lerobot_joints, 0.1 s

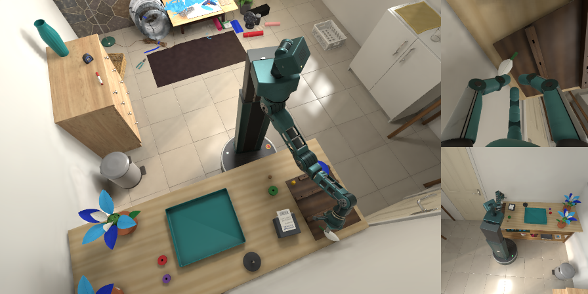R joints -23 65 45 -30 -84 -114, 694 213 156, 11 17 -98, -73 69 4, 18, tips 0 -17 152, 15 9 153, -15 9 152. Torso joints 600. Base. Camera 731 -372 1478, -40 6 -92, 16 99 -1
{"j1.pos": -22.5, "j2.pos": 64.5, "j3.pos": 45.2, "j4.pos": -30.1, "j5.pos": -83.9, "j6.pos": -113.6, "grip.pos": 12, "thumb_x.pos": 0.0, "thumb_y.pos": -17.3, "thumb_z.pos": 152.5, "index_x.pos": 14.8, "index_y.pos": 8.6, "index_z.pos": 152.6, "middle_x.pos": -14.9, "middle_y.pos": 8.6, "middle_z.pos": 152.2, "t1.pos": 600.5, "forward.pos": 0.0, "left.pos": 0.0, "turn_left.pos": 0.0}

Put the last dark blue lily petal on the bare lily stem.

{"j1.pos": -22.4, "j2.pos": 64.6, "j3.pos": 45.1, "j4.pos": -30.1, "j5.pos": -83.9, "j6.pos": -113.7, "grip.pos": 12, "thumb_x.pos": 0.0, "thumb_y.pos": -17.6, "thumb_z.pos": 152.5, "index_x.pos": 14.7, "index_y.pos": 8.4, "index_z.pos": 152.8, "middle_x.pos": -14.9, "middle_y.pos": 8.9, "middle_z.pos": 152.2, "t1.pos": 573.3, "forward.pos": 0.0, "left.pos": 0.0, "turn_left.pos": 0.0}
